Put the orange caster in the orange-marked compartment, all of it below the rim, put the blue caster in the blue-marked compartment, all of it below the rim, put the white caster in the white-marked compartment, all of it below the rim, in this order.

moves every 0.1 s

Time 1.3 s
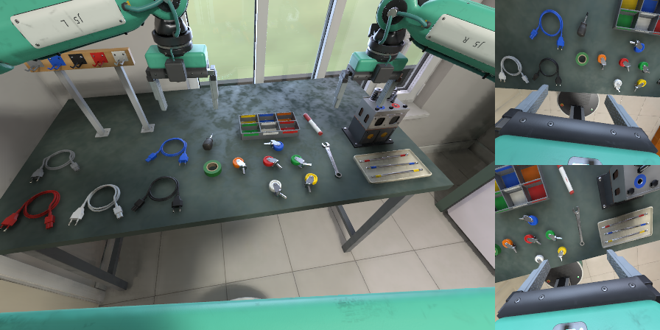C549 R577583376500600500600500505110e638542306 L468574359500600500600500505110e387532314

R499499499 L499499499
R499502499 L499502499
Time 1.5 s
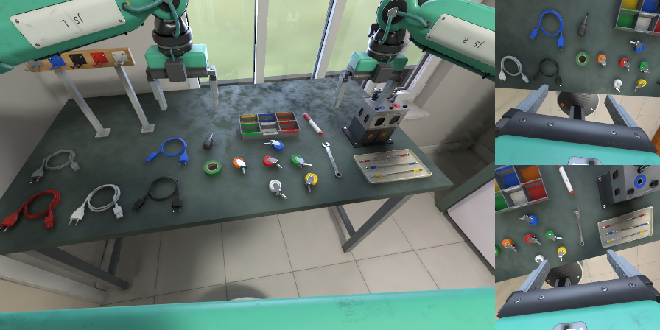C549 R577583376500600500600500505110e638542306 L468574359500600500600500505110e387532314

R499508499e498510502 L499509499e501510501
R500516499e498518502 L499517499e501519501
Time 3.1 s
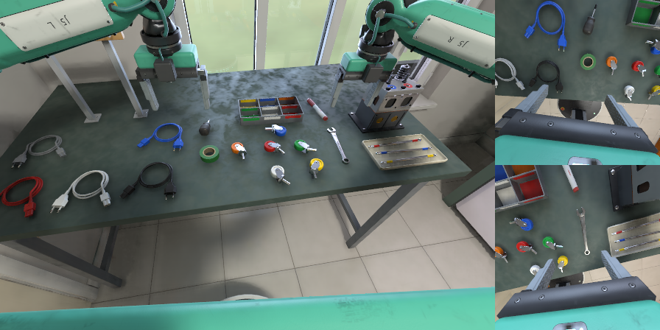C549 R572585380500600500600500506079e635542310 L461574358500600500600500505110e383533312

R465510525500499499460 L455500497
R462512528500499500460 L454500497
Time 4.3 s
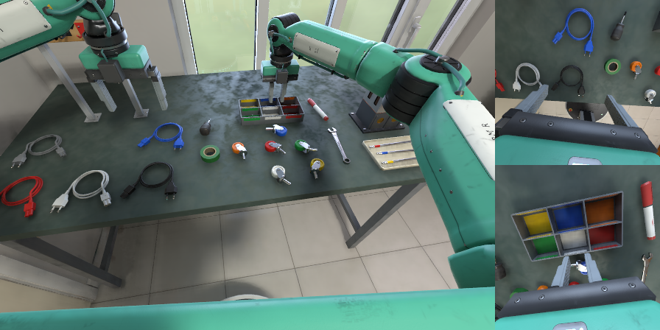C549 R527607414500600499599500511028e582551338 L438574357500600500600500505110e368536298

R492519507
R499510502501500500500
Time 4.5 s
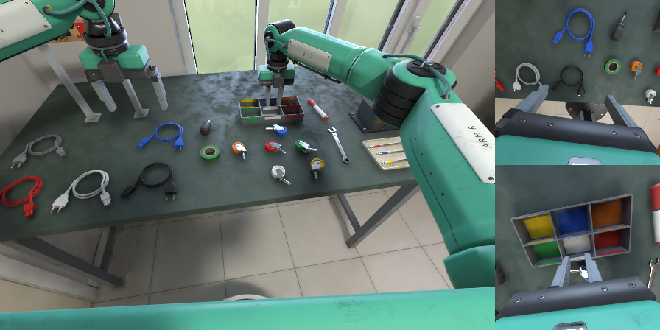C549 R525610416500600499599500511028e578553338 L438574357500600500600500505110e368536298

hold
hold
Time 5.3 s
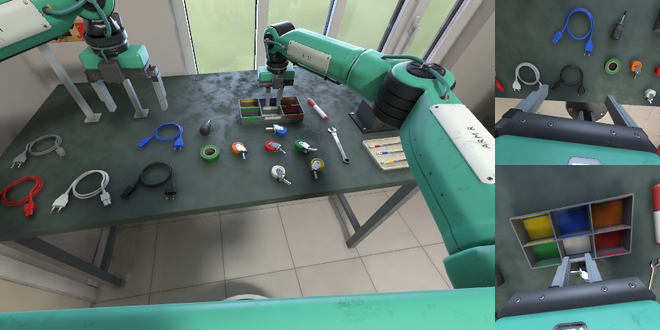C549 R525610416500600500599500511028e578553338 L438574357500600500600500505110e368536298

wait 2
L501499499
R501503498
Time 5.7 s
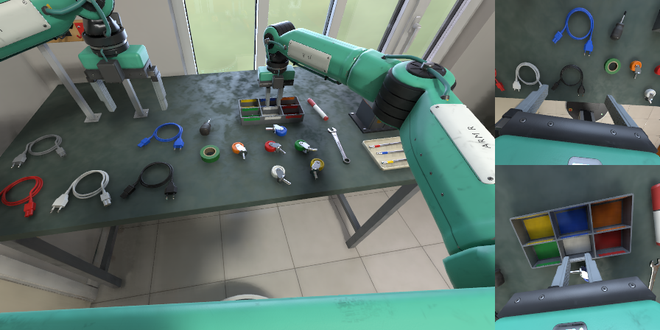C549 R525610416500600500599500511028e578553338 L438574357500600500600500505110e368536298

R501510498
R502516498
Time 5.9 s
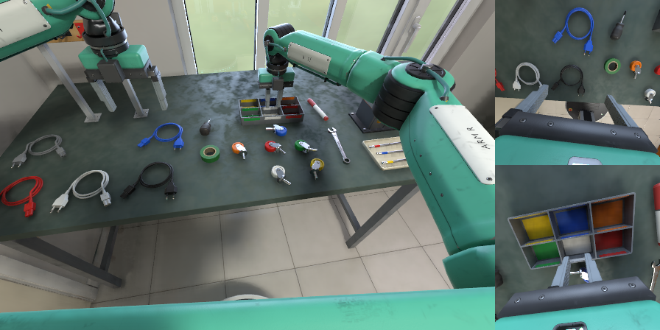C549 R525613416500600500599500511028e578555338 L438574357500600500600500505110e368536299

R501517499
R501516498
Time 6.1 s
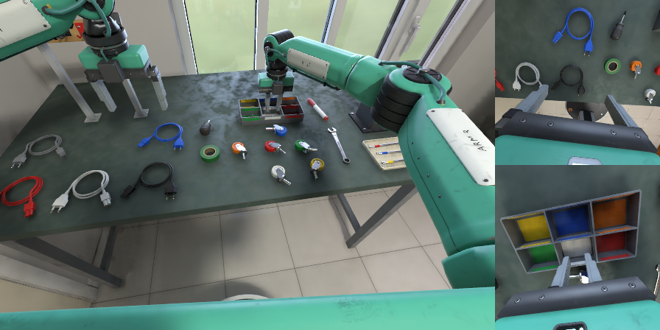C549 R525617415500600500599500511028e578556338 L438574357500600500600500505110e368536298

R501516497
R502512493
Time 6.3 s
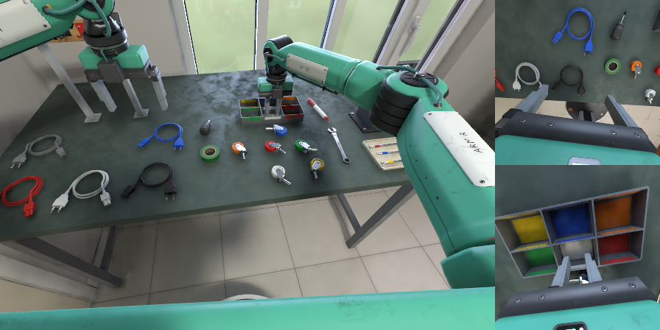C549 R526620415500600500599500511028e579558338 L438574357500600500600500505110e368536298

R502506487
R502501483
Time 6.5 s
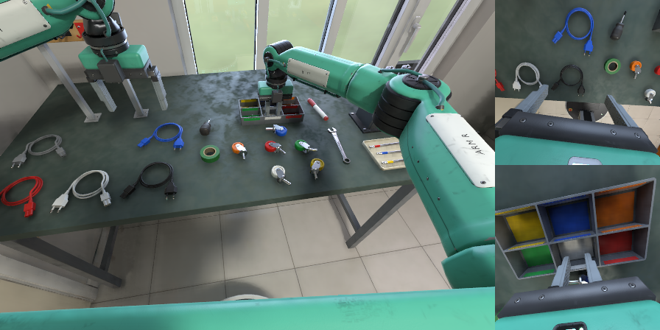C549 R526622413500600500599500511028e581559338 L438574357500600500600500505110e368536298

R502500482
R502499486
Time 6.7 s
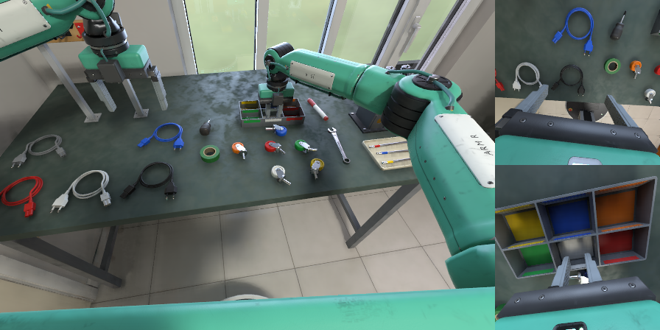C549 R526622409500600500599500511028e585559337 L438574357500600500600500505110e368536298

R501499494
R501499500
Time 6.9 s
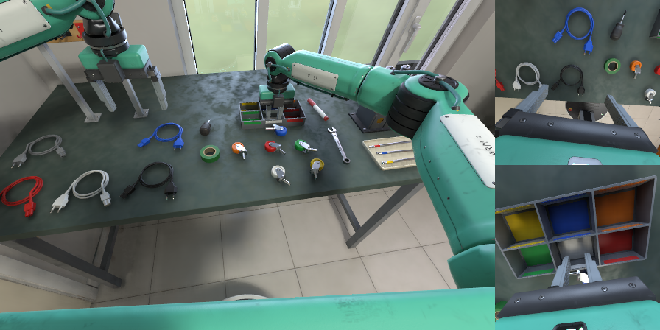C549 R526622408500600500599500511028e587559337 L438574357500600500600500505110e368536299

hold
hold
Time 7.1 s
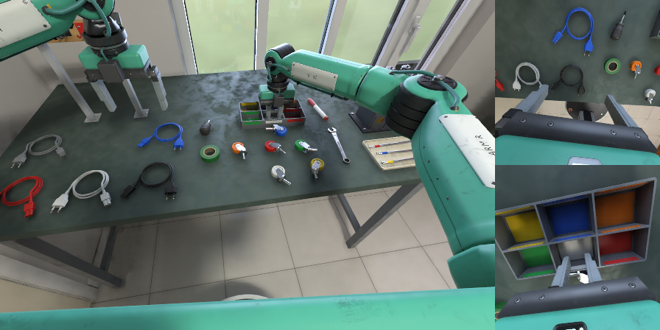C549 R526622408500600500599500511028e586559337 L438574357500600500600500505110e368536298

hold
R500491499
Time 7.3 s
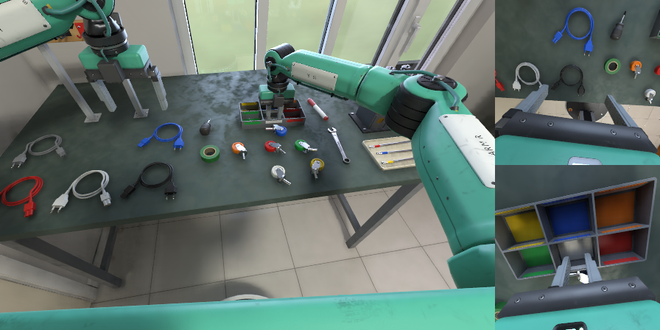C549 R526622408500600500599500511028e586559337 L438574357500600500600500505110e368536298

R500482499500499500500
R497472495500496500500e498484500 Le501502502
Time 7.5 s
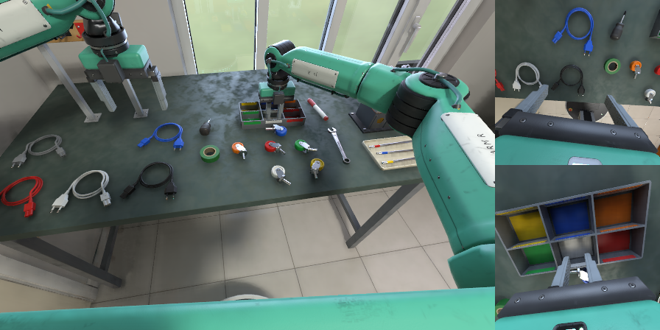C549 R526619408500600500599500511028e586557337 L438574357500600500600500505110e368536298

R493468490500492500500
R484476478500487500500
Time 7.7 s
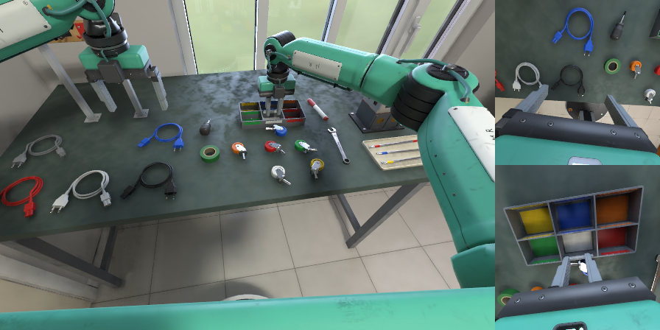C549 R525612407500600500599500517028e587553337 L438574357500600500600500505110e368537299

R474488467500482500500
R469496462500481500500
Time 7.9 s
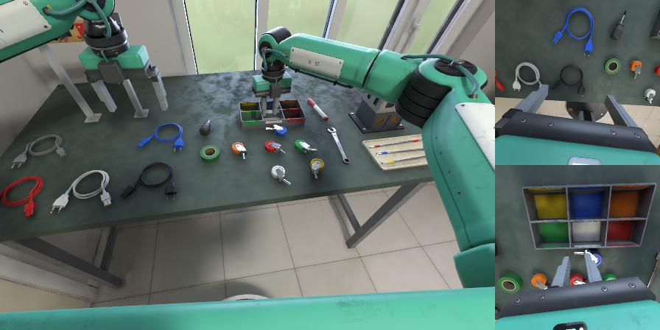C549 R519610400500600500596500529028e588551337 L438574357500600500600500505110e368537299

R468499461500480500500
R468501460499480500500
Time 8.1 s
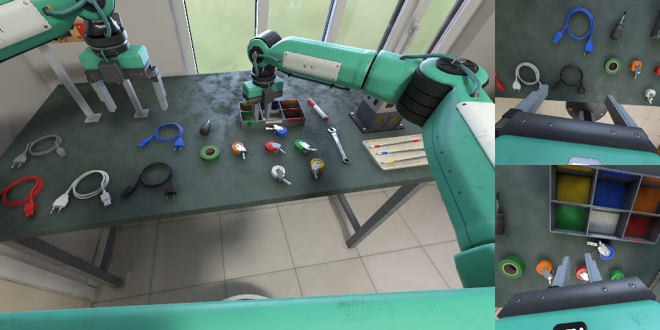C549 R512609392500600501590499543028e588551337 L438574357500600500600500505110e368537299

R469502462499481500500
R470503463499482500500
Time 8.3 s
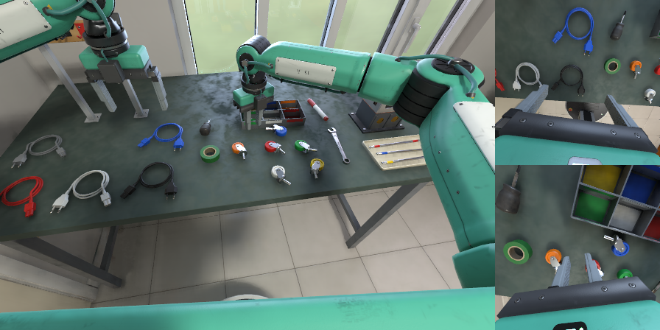C549 R505610384500600500583500556028e586551337 L438574357500600500600500505110e368537299

R474504467500484501500
R481506475500488501500
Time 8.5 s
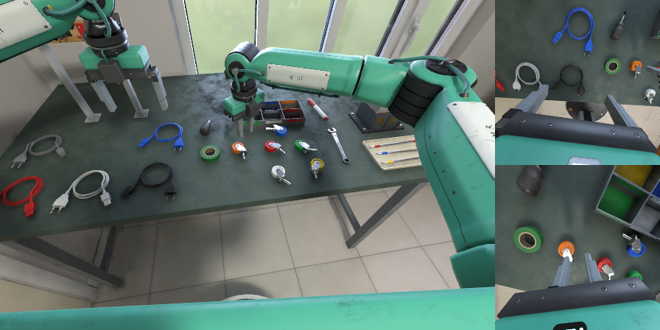C549 R500611376500600500575500566028e584552337 L438574357500600500600500505110e368537299

R488507484500492500500
R494505492
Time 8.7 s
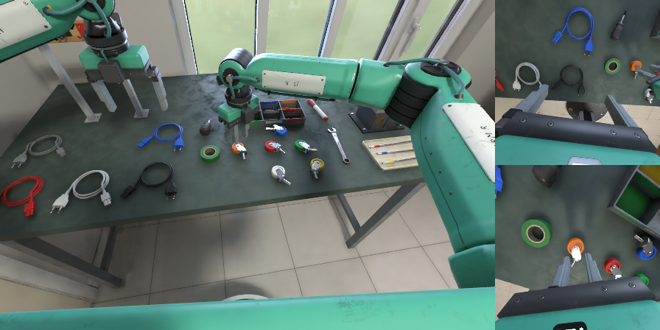C549 R496613373500600500571499570028e583552338 L438574357500600500600500505110e368537299

hold
hold
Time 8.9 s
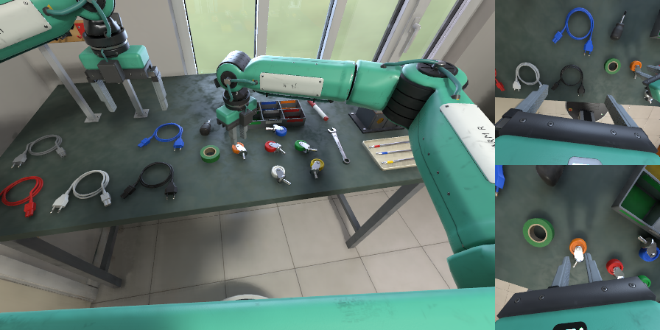C549 R496613372500600500570499571028e582553338 L438574357500600500600500505110e368537299

hold
R501507500
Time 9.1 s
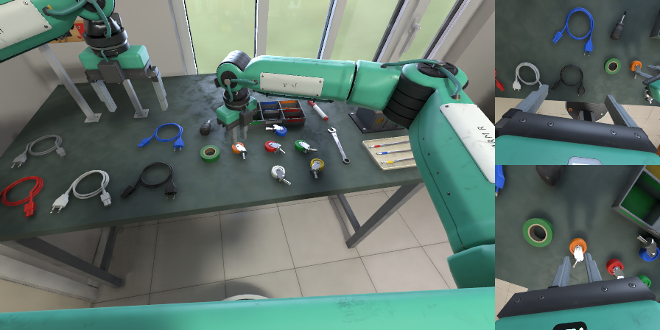C549 R496613372500600500571500571028e582553338 L438574357500600500600500505110e368537299

R501514501
R501516501
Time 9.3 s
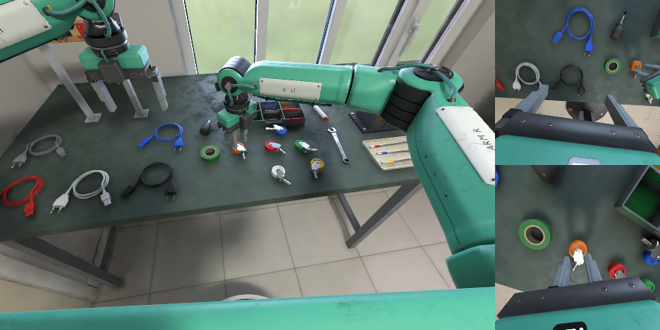C549 R496617373500600500571500571028e582555338 L438574357500600500600500505110e368537299

R501513500
R501510499
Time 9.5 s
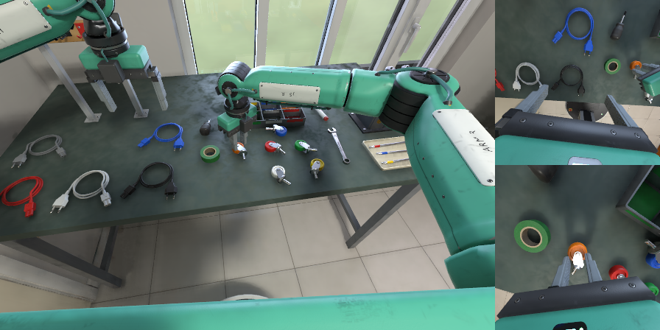C549 R496620373500600500571500571028e582556338 L438574357500600500600500505110e368537299

R501507499
R501504499
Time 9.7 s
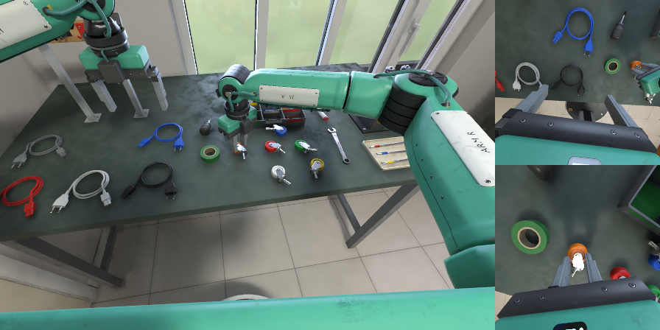C549 R496622373500600500571500571028e582557338 L438574357500600500600500505110e368537299

hold
R501501499500500500487
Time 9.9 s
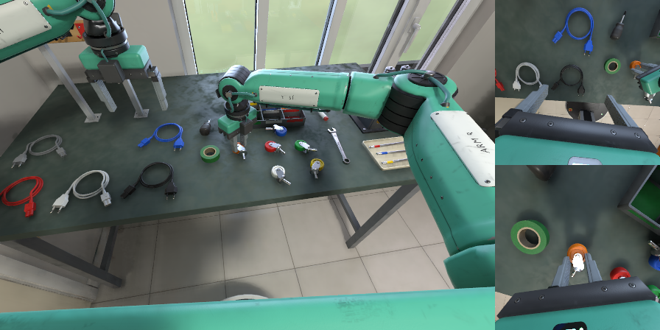C549 R496622373500600500571500571028e582557338 L438574357500600500600500505110e368537299

hold
hold
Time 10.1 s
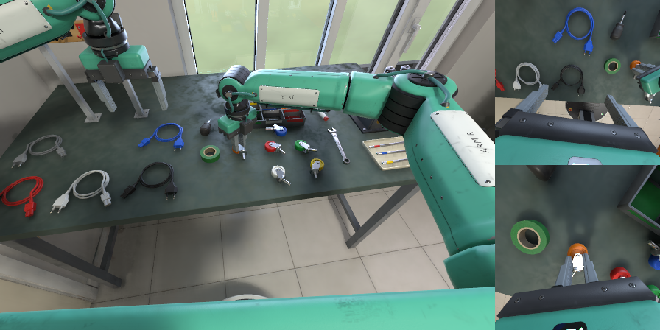C549 R496622373500600500571500571020e582557338 L438574357500600500600500505110e368537299

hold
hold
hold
